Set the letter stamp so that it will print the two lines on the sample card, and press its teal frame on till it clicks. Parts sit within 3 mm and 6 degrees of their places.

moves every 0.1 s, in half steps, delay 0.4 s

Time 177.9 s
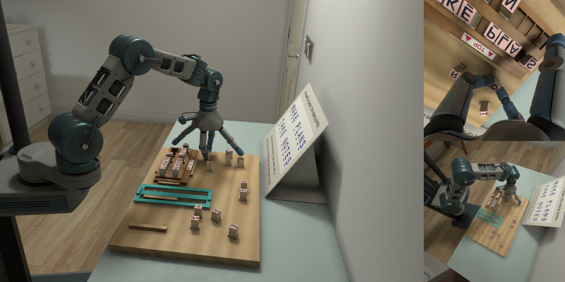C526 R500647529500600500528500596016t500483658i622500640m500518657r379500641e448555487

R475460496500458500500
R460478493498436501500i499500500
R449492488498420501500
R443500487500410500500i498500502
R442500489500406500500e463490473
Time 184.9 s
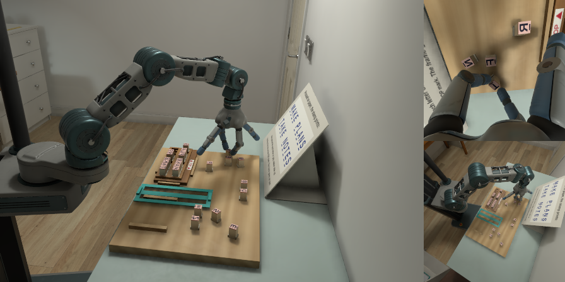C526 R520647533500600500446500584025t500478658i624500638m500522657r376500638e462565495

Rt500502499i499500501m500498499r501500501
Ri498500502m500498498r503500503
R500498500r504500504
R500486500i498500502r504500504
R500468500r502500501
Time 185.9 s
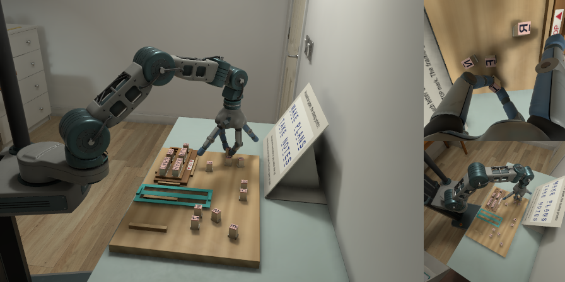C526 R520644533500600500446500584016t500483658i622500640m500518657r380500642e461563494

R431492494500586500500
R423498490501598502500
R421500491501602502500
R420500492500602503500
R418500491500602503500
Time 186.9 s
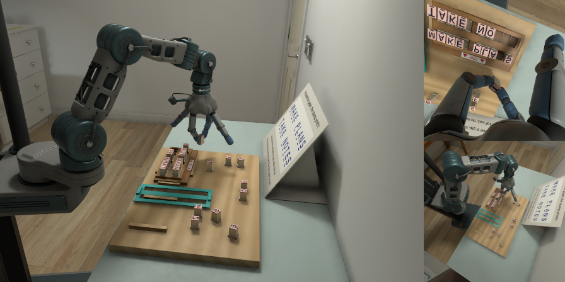C526 R490633530501600500570499572016t500483657i621500641m500518657r380500642e438546482

R458504497501556502500
R476504498501532502500
R489504498500514503500
hold
hold
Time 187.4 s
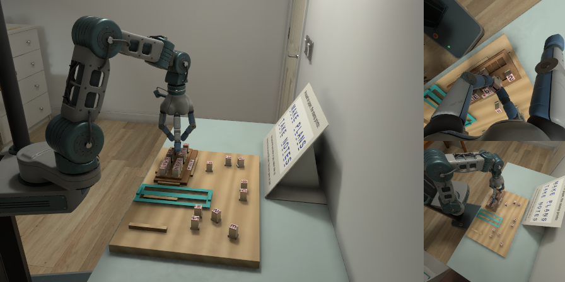C526 R472634528501600500600499499016t500483658i621500641m500518657r380500642e428542476

hold
hold
hold
hold
hold
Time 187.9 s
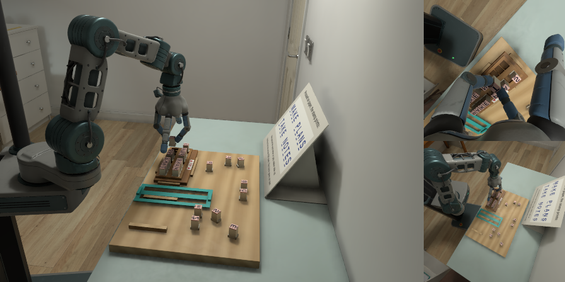C526 R470635528500600500599500489016t500483657i621500641m500518657r380500642e428542476

R498506501
R497514500
R499524498
R502530499
R500530500
R500526500
R500518500
R500514500
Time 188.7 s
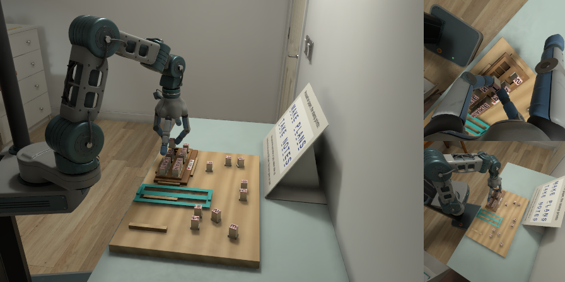C526 R469638528500600500599500489016t500483657i621500641m500518657r380500642e429543477

R498510501
R497508500
hold
R500502500
hold
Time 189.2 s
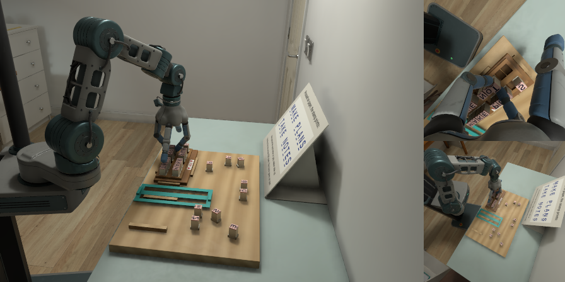C526 R470644528500600500599500489016t500483657i621500641m500518657r380500642e430544479

hold
hold
hold
Rt500501500m500499500
Rt500501500m500499500
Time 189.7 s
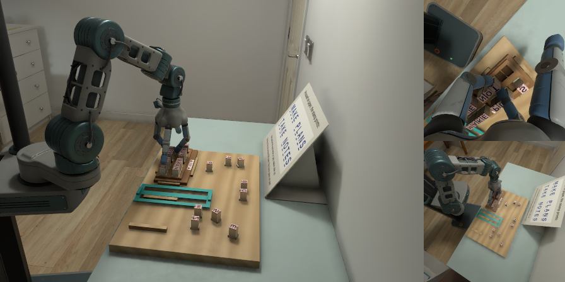C526 R469645528500600500599500489016t500483658i621500641m500518657r380500642e430544479

R500496500t500498500m500502500
R500488500
R499478498
R499468498t500497500m500502500r499500499
R504468489t500497500i502500499r498500498
R515474474500502500500i502500498r497500497
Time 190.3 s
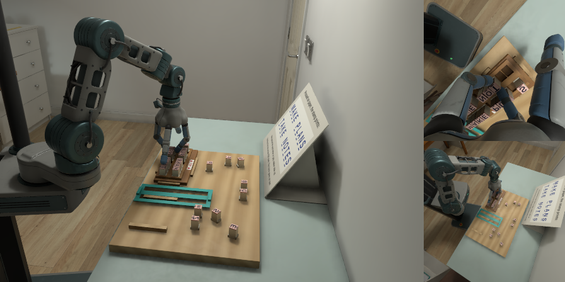C526 R469644528500600500599500489018t500482658i621500641m500519657r380500642e430544479

R526484448500506500500m500501500r497500497
R540492423500508500500i502500498
R549498401500510500500r498500498
R555500389500510500500
R557500385499510498500
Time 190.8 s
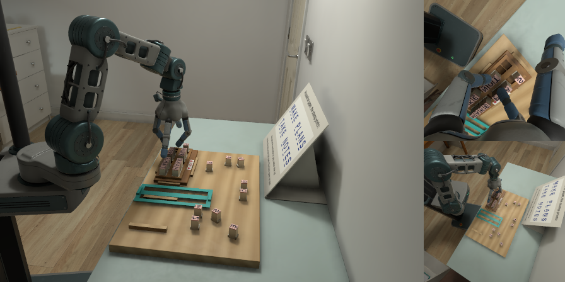C526 R471637524500600500599500488024t500478658i623500640m500521657r378500640e428542473

R558500387499512498500
R558500387500512500500e513510460
R557500385500512500500e519514461
R556500384499510498500e523514463
R558500387499510498500
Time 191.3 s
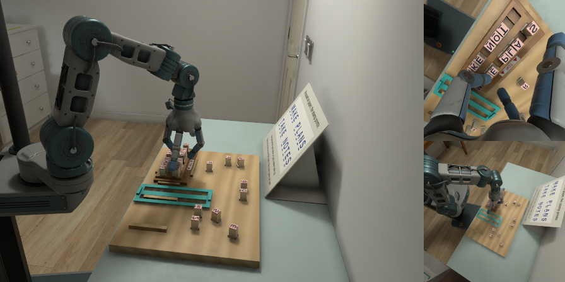C526 R485637497500600500598500479025t500478658i624500638m500522657r376500638e428542463

R558500387499512498500
R557500385499512498500
R558500387499512498500
R558500387498510501500
R556504394497510500500
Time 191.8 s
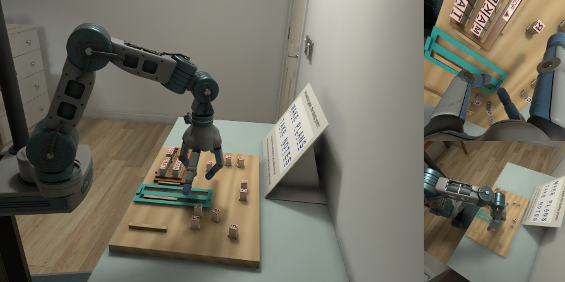C526 R500637466500600501595500469025t500478658i624500638m500522657r376500638e435546453

R550508406499510498500
R537512425499508498500
R525518449
R515518476499502498500
R507514492
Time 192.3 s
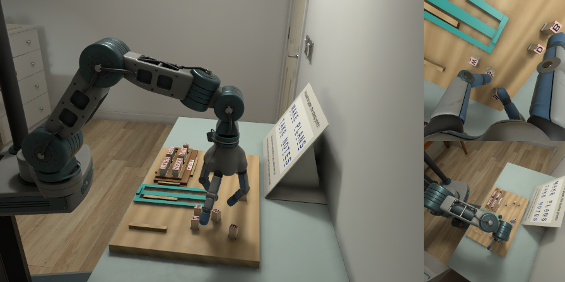C526 R515637437499600500592501460025t500478658i624500638m500522657r376500638e447554443

R502510499
hold
hold
hold
hold
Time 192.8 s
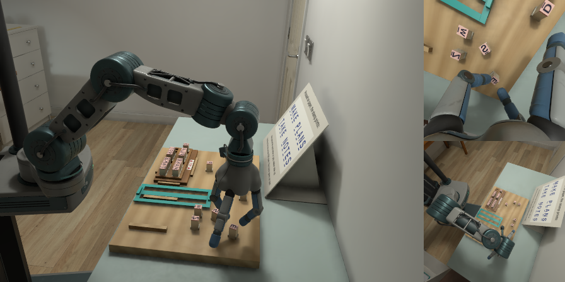C526 R519641427500600500591500457025t500478658i624500638m500522657r376500638e451557440

hold
R500512500
R499524498e501510494
R499530498e502512493
R499526498e502510496
R500518500
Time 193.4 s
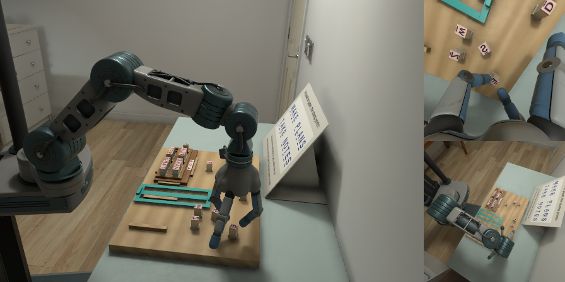C526 R519642427500600500591500457025t500478658i624500638m500522657r376500638e451557440

R501510502t500505500m500496500
hold
Rt500505500m500495500
Rt500506500m500495500
R500500500t500502499m500498499
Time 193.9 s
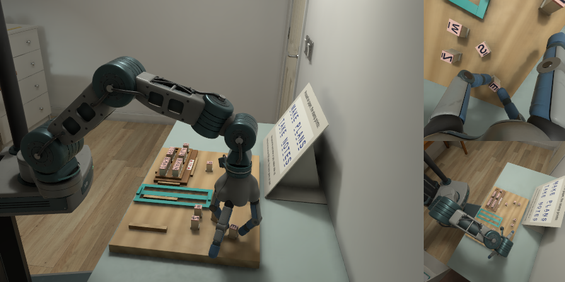C526 R519648427500600500590500457023t500479658i624500638m500521657r376500638e452560439

Ri499500501r501500501
R500500500i498500502m500498498r502500502
R500486500i497500503r503500502
R498468501r502500502
R498450504500498500500r502500502
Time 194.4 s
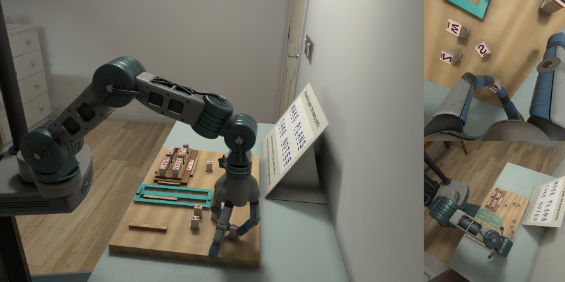C526 R519648427500600500591500457016t500483658i624500638m500519658r376500638e452560439

R496440508500492500500r504500503
R489446526500474500500r502500502
R479460548500454500500
R464478576500430500500r501500501
R456492595500412500500r500500499
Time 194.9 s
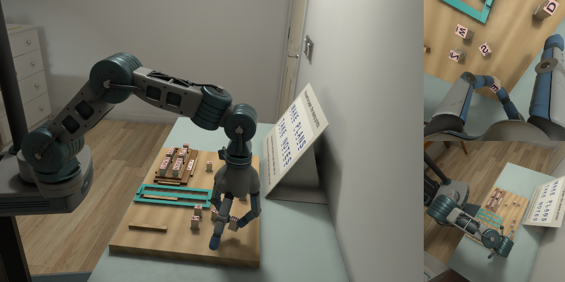C526 R519639428500600500592500460016t500483658i621500641m500518657r380500642e450557440

R449498605498402501500
R448500608500398503500
R448500611501396502500r501500501
R448500611501394502500e467490527
R448500611501394502500
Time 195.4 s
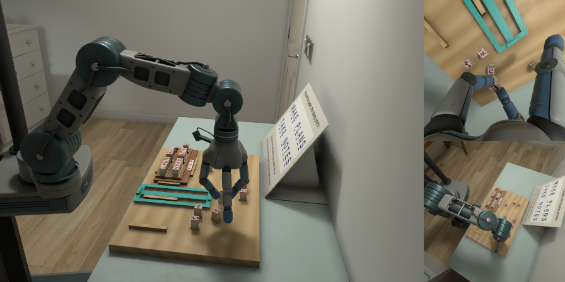C526 R509633448501600500597499525016t500483657i621500641m500518657r381500643e439549448

R448500611501396502500
R451500611500396500500
R451500611500396500500
R448498611500396503500
R448500611500396503500
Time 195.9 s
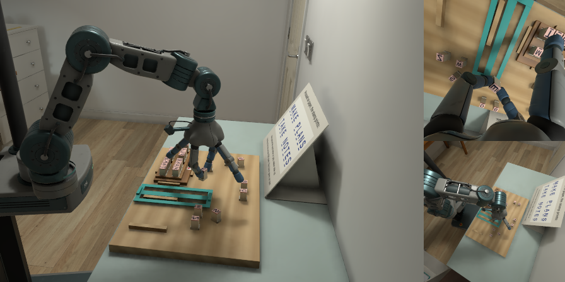C526 R496633478500600500534500594016t500483657i621500641m500518657r382500643e431545456

R448500611501396502500
R448500608501396502500
R450500607500400500500
R454502602502406499500
R462504583502422499500
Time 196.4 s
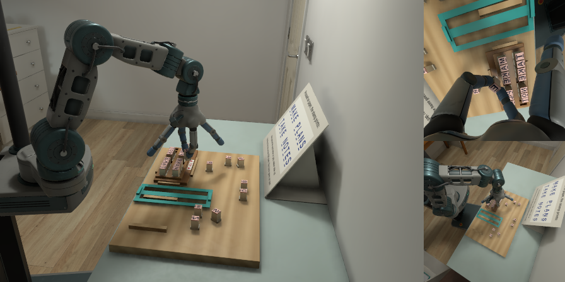C526 R482633507500600500442500581016t500483657i621500641m500518657r382500643e428544466

R473506557501444502500
R485506534501468502500
R494504515500486500500
hold
hold
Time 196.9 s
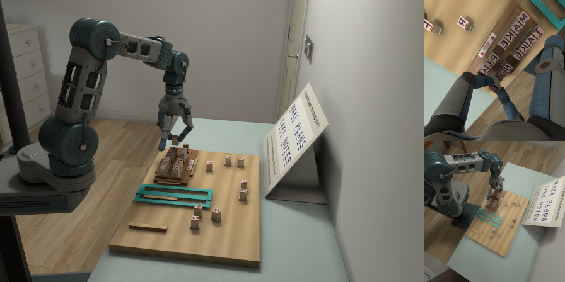C526 R471634531500600500402500517016t500483657i621500641m500518657r382500643e429544478

Re499506496
hold
hold
hold
hold
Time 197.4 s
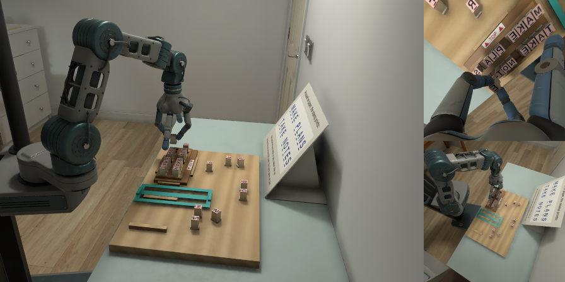C526 R470635533500600500401500511016t500483657i621500641m500518657r382500643e429545479

R500506500
R500514503
R500524503
R500530500500498500500
R499530498
R499526498
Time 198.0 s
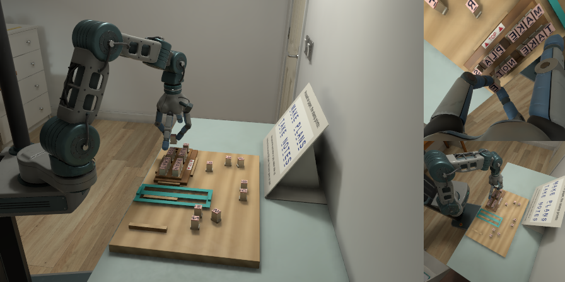C526 R470635533500600500401500511016t500483657i621500641m500518657r382500643e430546479

R500520500
R500514500
R500510500
R500508500
hold
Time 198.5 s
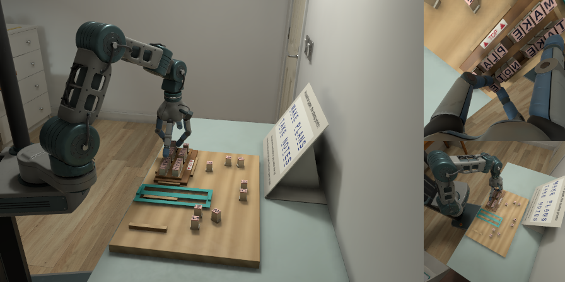C526 R470643533500600500401500511016t500483657i621500641m500518657r382500643e431547481

hold
hold
R500500500t500501500m500499500
Rt500501500m500499500
Rt500498500m500502500
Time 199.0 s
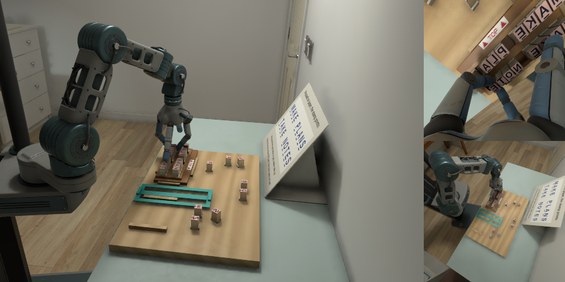C526 R470645533500600500401500511016t500483657i621500641m500518657r382500643e431547482

Rt500497500m500502500
hold
Rt500498500i501500499r499500499
R500496500i502500498r496500497
R500488500r495500496
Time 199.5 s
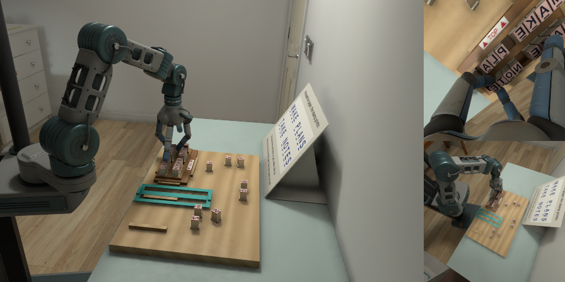C526 R470645533500600500401500511019t500482658i621500641m500520657r382500643e431547482

R500478500t500498500i502500498m500501500r496500496
R502468499r497500497
R504468489500502500500t500499500
R511474472500506500500
R522484446500510500500
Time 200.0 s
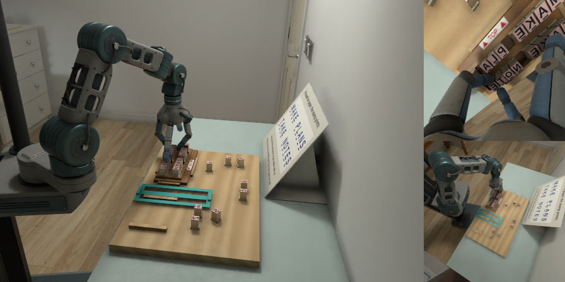C526 R470643533500600500401500511022t500479658i623500639m500521658r378500640e431547481

R535492419500516500500
R543498401500518500500
R548500390498520501500
R550500386498522501500
R548500384500522500500
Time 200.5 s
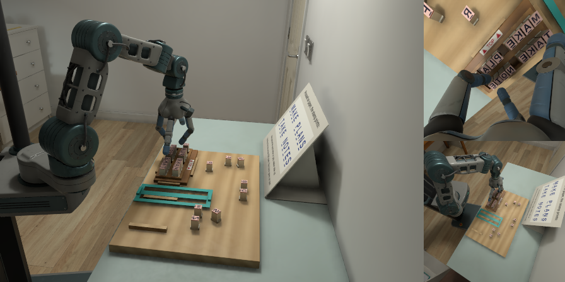C526 R474637525500600500401500516025t500478658i624500639m500522658r376500638e429545473

R549500381500522500500
R550500383499522498500e508512457
R550500386499522498500
R547500383500522500500
R550500383500522500500
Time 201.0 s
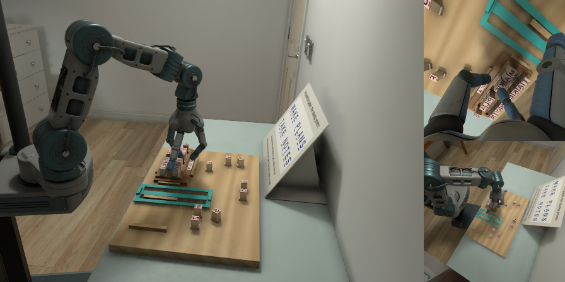C526 R486637495500600500406500535025t500478658i624500639m500522658r376500638e429544461

R551500385499522498500
R546502391499520498500
R542508402499518498500
R533514423499516498500
R522516449499510498500
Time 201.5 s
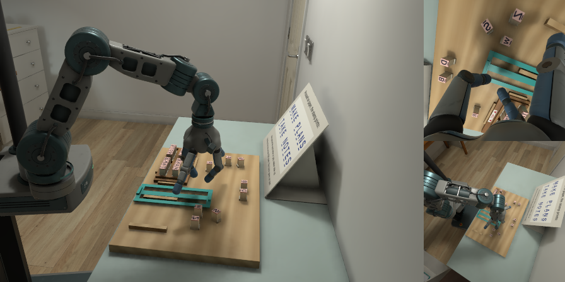C526 R500637464499600501415499553025t500478658i624500639m500522658r376500638e434548450

R511518474
R506516491497502500500
R502510499
R500504503500500500500
hold
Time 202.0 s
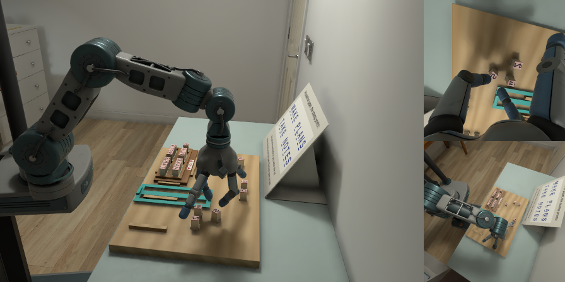C526 R508639443500600501423500563025t500478658i624500639m500522658r376500638e440552444

hold
hold
hold
hold
R500510500
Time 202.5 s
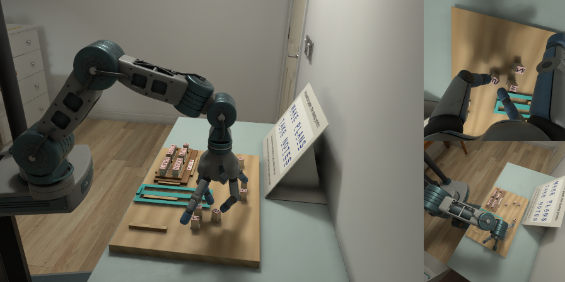C526 R508641443500600500423500564025t500478658i624500639m500522658r376500638e441552444

R500522500
R500526500
R500522500
R498516501
R500510500t500506500m500495500
hold
Rt500506500m500495500
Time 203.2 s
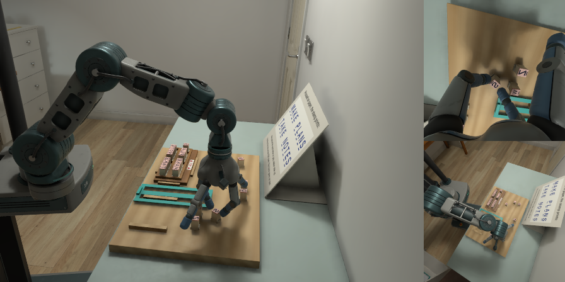C526 R508646443500600500423500564025t500478658i624500639m500522658r376500638e442553444

Rt500501500
R500498500t500502498i499500500m500497498r502500502
R500486500i498500501r503500503
R498468501t500502499i497500503r504500504
R498450504500502500500i497500503r504500503
R496442511500508500500
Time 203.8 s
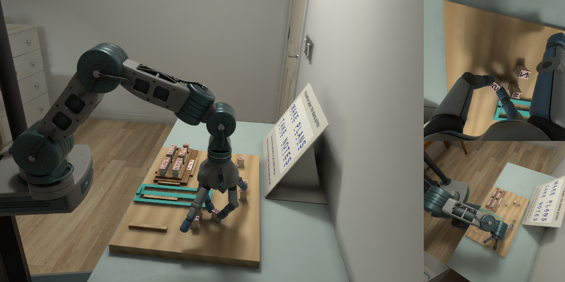C526 R508647443500600500423500564017t500483658i624500639m500518658r376500638e442554444

R488446531500524500500i497500502r501500501
R479458556500544500500r501500501e473484517
R467478587500566500500
R456492608501584502500
R450500624501594502500
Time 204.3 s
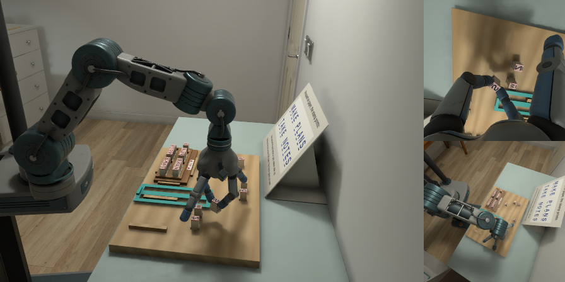C526 R508637444501600500426500567016t500483658i620500642m500518657r381500643e438549446

R449500630501598502500
R448500628501600502500
R450500627501600502500
R449500630501600502500
R449500630501598502500
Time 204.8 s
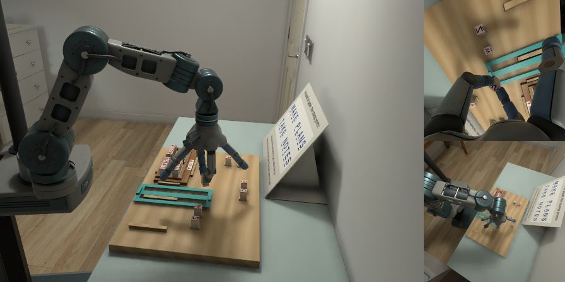C526 R497632471501600500487500599016t500483658i618500643m500518657r382500644e430544455

R449502630501598502500
R449502630503598500500e508506551
R450502627503596500500
R452502616503592500500
R462504596501574502500
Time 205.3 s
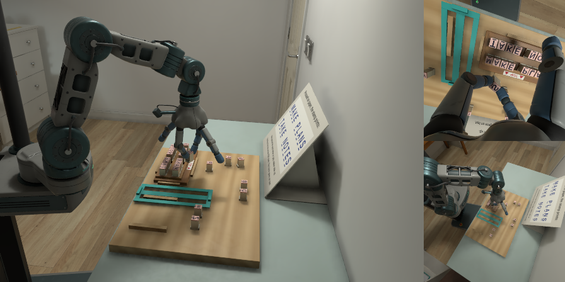C526 R484632504501600499571500570016t500483658i618500643m500518657r382500644e428542468

R473506570501554502500
R486504538502532499500
R495502516502514499500
R499502506
hold
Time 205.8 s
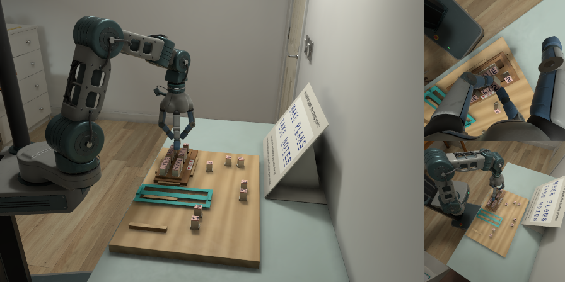C526 R472633534500600499600500499016t500483658i618500643m500518657r382500644e431544482

R500500500
hold
hold
hold
hold
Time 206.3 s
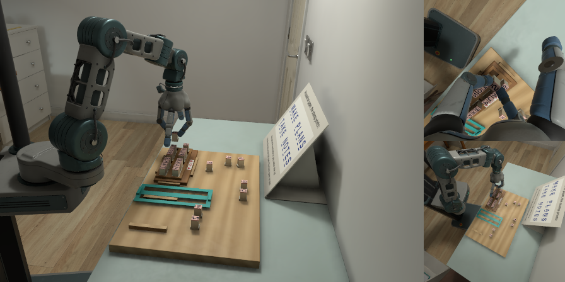C526 R471634538500600500599500489016t500483658i618500643m500518657r382500644e431544483

R499508498
R499518498
R499526498
R500530500
R498530501
R498526501
R500518500
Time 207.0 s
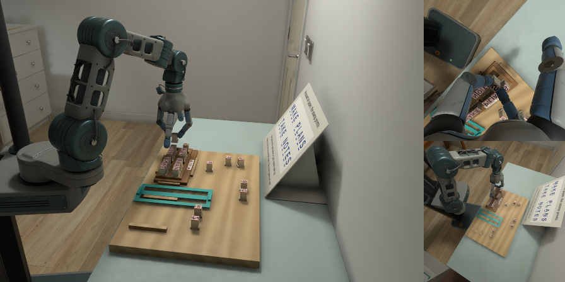C526 R471636537500600500599500489016t500483658i618500643m500518657r382500644e432544484

R499514498
R499510498
R497508500
R498506501
hold
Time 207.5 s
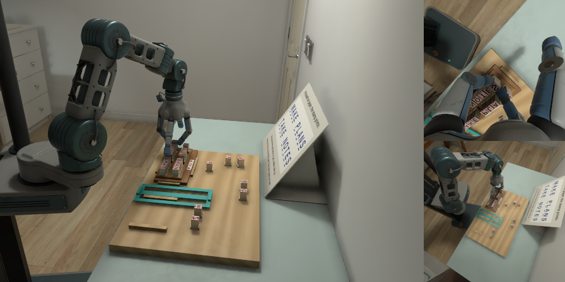C526 R471643537500600500599500489016t500483658i618500643m500518657r382500644e433545485

R500500500
hold
hold
Rm500499500
Rt500499500m500499500
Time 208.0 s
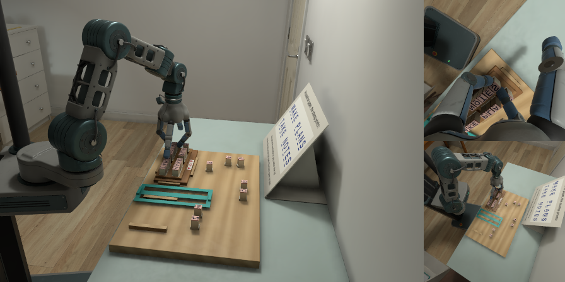C526 R470645537500600500599500489016t500483658i618500643m500518657r382500644e433546486

Rt500498500m500502500
hold
hold
hold
R500496500
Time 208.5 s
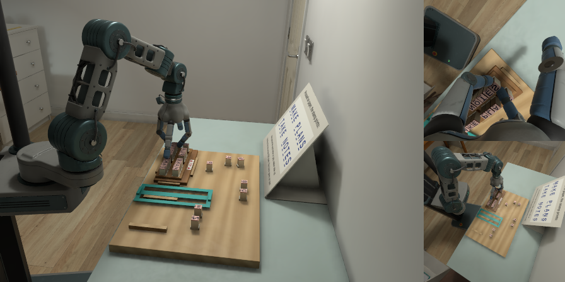C526 R470645537500600500599500489017t500482658i618500643m500519658r382500644e433546486

R500488500
R500478500t500497500i501500499m500502500r499500499
R502470499i503500497r496500497
R512470496500498500500i505500496r495500496
R532476489500494500500i503500498r496500496
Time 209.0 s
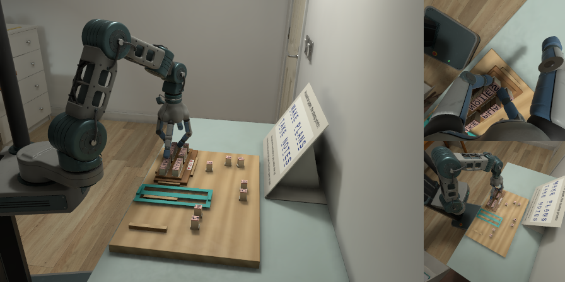C526 R470644537500600500599500489020t500481658i618500643m500520657r382500644e433545485

R561484482500490500500i502500499r497500497
R591494472500484500500i502500499
R613498464498480501500
R626500458500480500500e565536507
R631500458500480500500
